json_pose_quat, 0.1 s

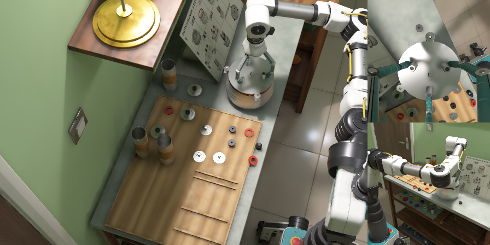R 420 -465 143, 0 -1 -100, -48 88 0, 104, tips 0 -56 199, 50 30 200, -51 30 200. Base. Camera 287 607 1747, 17 -44 -88, -96 -29 -4
{"arm": {"position": [0.420, -0.465, 0.143], "rotation": [0.002, 0.249, -0.968, 0.003], "gripper": 0.104, "thumb": [0.000, -0.056, 0.199], "index": [0.050, 0.030, 0.200], "middle": [-0.051, 0.030, 0.200]}, "base": [0.000, 0.000, 0.000]}

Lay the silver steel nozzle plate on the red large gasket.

{"arm": {"position": [0.421, -0.465, 0.142], "gripper": 0.089, "thumb": [0.000, -0.038, 0.198], "index": [0.021, 0.016, 0.197], "middle": [-0.021, 0.017, 0.197]}}
